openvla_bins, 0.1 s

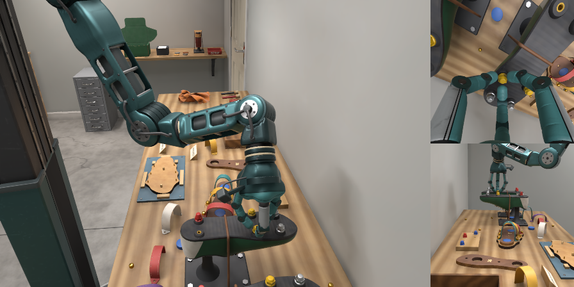R 92 177 659, 2 88 47, -8 -47 88, 19, tips 0 -18 152, 16 9 152, -15 9 152. Camera 654, -2 -88 -47

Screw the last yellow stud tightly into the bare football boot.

128 128 128 128 128 128 34 128 128 128 128 128 128 128 128 128
